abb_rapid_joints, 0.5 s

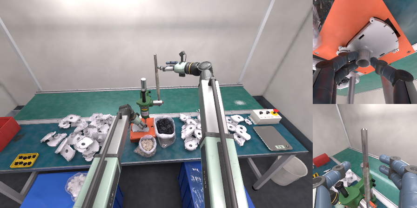R joints 10 105 220 67 -62 32, 825 -105 538, 67 71 -22, 70 -70 -13, 55, tips 0 -37 146, 12 36 147, -12 36 147. L joints -3 82 235 19 -62 -141, 777 57 114, 33 -30 -89, 74 67 4, 20, tips 0 17 145, 12 -20 146, -12 -19 146. Torso joints 670. Camera 46 -6 901, 77 -5 -63, -7 -100 0
T_ROB_R: MoveAbsJ [10.0,104.7,220.3,66.9,-62.2,31.6], vmax, fine, tool0;
T_ROB_R: g_MoveTo 55.5;
T_ROB_R: Set_thumb [0.0,-37.0,145.6];
T_ROB_R: Set_index [11.5,35.6,146.5];
T_ROB_R: Set_middle [-11.5,35.6,146.5];
T_ROB_L: MoveAbsJ [-3.4,81.5,234.5,18.8,-61.8,-141.2], vmax, fine, tool0;
T_ROB_L: g_MoveTo 19.7;
T_ROB_L: Set_thumb [0.0,17.2,144.7];
T_ROB_L: Set_index [11.5,-19.6,146.2];
T_ROB_L: Set_middle [-11.5,-19.4,146.0];
Set_torso [669.7];

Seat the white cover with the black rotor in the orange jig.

T_ROB_R: g_MoveTo 55.7;
T_ROB_R: Set_thumb [0.0,-37.3,145.6];
T_ROB_R: Set_index [11.5,36.0,146.6];
T_ROB_R: Set_middle [-11.5,36.0,146.6];
T_ROB_L: MoveAbsJ [-3.6,81.9,252.8,18.3,-66.6,-139.3], vmax, fine, tool0;
T_ROB_L: g_MoveTo 4.8;
T_ROB_L: Set_thumb [0.0,2.5,138.6];
T_ROB_L: Set_index [11.5,-7.0,142.4];
T_ROB_L: Set_middle [-11.5,-8.4,141.7];
